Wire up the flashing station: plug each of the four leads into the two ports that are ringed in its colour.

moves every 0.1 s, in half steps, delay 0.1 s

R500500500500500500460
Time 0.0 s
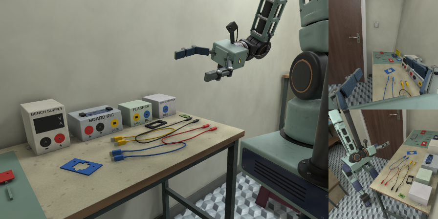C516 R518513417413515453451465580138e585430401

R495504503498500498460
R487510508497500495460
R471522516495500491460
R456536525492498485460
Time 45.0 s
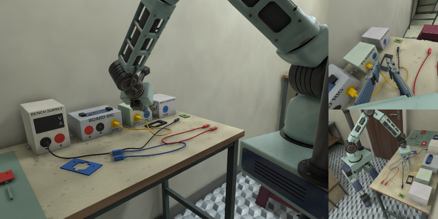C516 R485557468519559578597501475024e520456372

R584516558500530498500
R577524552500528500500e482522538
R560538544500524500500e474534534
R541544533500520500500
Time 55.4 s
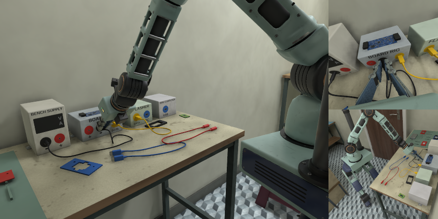C516 R441566450449561561577500564011e522454380

R485488520
R490492513
R497496506
R500496502
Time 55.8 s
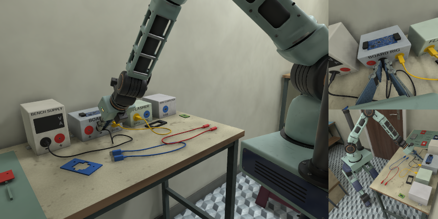C516 R441566450450561561577500564011e522454380

R502498498
R504498499
hold
hold
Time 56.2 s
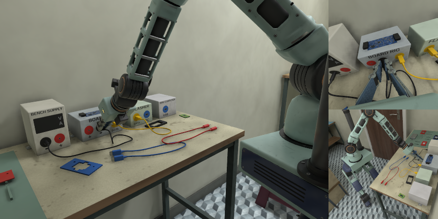C516 R441566450449559562577500564011e522454381

R500498500
hold
hold
hold
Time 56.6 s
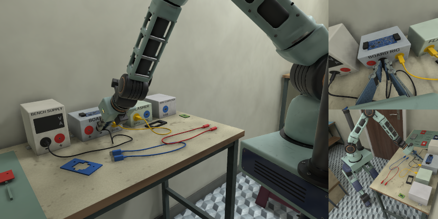C516 R441566450449559562577500563011e522454381

R500500500
hold
hold
hold
R500500500500500500513
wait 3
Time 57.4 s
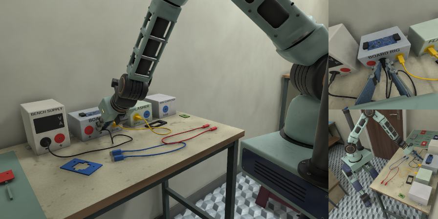C516 R441565450449559562577500563023e522454381

R502498498
R505488495
R510474489500496498500
R513462482503486496500
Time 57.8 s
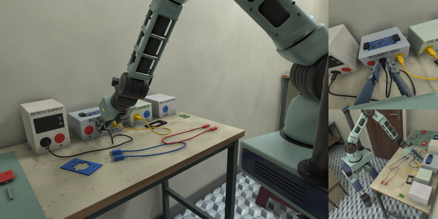C516 R442564449449559562577500564024e523453380

R518460474507476493500
R524470463509470491500
R529482456509468491500
R532490452507466491500e549470526
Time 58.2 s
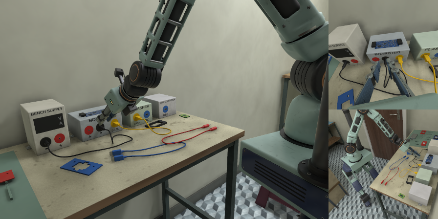C516 R447557442441559555564492577024e532445381

R530496452509464491500e544474529
R532500450509464491500
R530502450509466493500
R532502450511466494500
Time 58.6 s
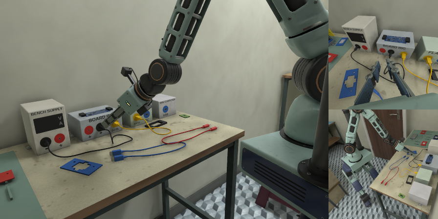C516 R454556431432560543541483589024e541439386

R532504450511464494500
R530504450511464494500
R530506452511466496500
R532508450511466496500
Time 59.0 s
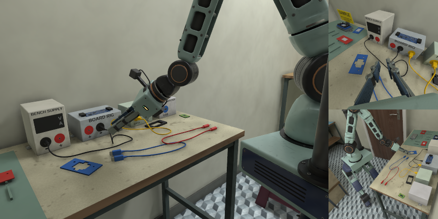C516 R461557420426560529516473595024e548436388

R532512450511464496500
R528518452513464496500
R523524457512466498500e487508508
R514534464510468498500
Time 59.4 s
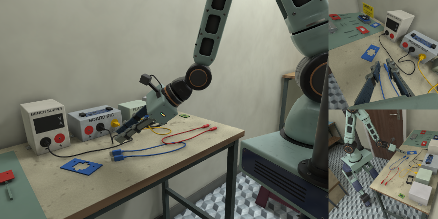C516 R467560410422560515490464593024e550436390

R508538477509474497500
R500534490504484499500
R497526495502492500500
R498514500
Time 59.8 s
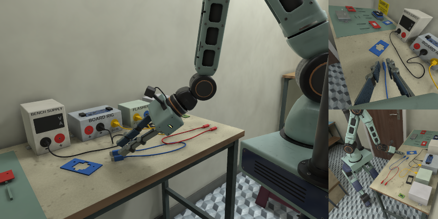C516 R468568405421561505474459588024e543440394

hold
hold
hold
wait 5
R498502500500498500494
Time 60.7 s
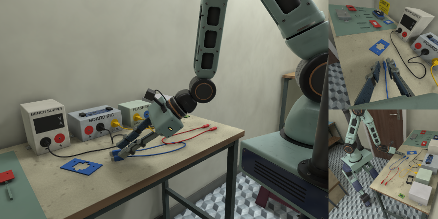C516 R468569405421561505474459587024e541441395

R498504500
R496508499500496498500
R496510497500494498500
R496512499500496500500
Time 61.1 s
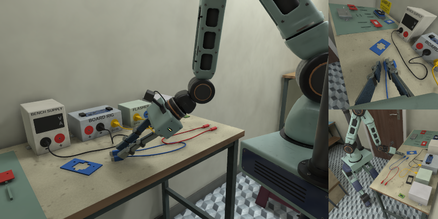C516 R468570405421561503472459587018e541442396

R498512500
R500510500
R500510500
R500512500
